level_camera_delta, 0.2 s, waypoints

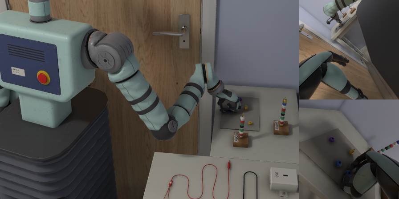R 258 1101 1479, 0 100 0, 98 0 -18, 4, tips 14 27 90, 15 50 91, 6 37 58. L -328 1021 1592, 0 100 0, -100 0 0, 81, tips 13 10 103, 18 -89 104, 3 -90 105. Base. Camera 1102, -2 57 82, 100 4 0

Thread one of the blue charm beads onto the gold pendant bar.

R500477497500502500497t500503500i500498499m500500499 L500500500500499500500t500500500 B501500500
